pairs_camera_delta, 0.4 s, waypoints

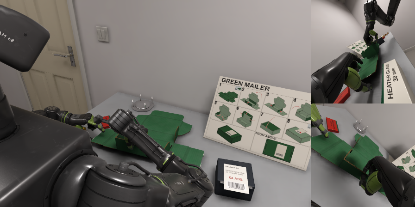R -87 174 884, 2 86 50, 34 -48 81, 0, tips 18 40 106, 19 54 107, 6 44 63, -10 43 56, -22 41 51. L -273 142 1002, 64 71 30, -75 51 42, 49, tips 15 -3 124, 15 -90 125, 6 -44 74, -10 -40 66, -22 -39 59. Base. Camera 1488, -1 -87 -50

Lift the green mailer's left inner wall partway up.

R: position x=+0 y=+1 z=+0 rotation rx=-0.9 ry=-0.3 rz=+0.4 thumb thumb_x=+4 thumb_y=+22 thumb_z=-18 index index_x=+4 index_y=-18 index_z=-11 middle middle_x=+0 middle_y=+0 middle_z=+0 ring ring_x=+0 ring_y=+0 ring_z=+0 little little_x=+0 little_y=+0 little_z=+0 | L: position x=+29 y=+6 z=-8 rotation rx=+0.1 ry=+0.0 rz=+0.0 grip=+1 thumb thumb_x=+0 thumb_y=+0 thumb_z=+0 index index_x=+0 index_y=+0 index_z=+0 middle middle_x=+0 middle_y=+0 middle_z=+0 ring ring_x=+0 ring_y=-1 ring_z=-1 little little_x=+0 little_y=+0 little_z=+0 | base forward=+0 left=+0 turn_left=+0.0
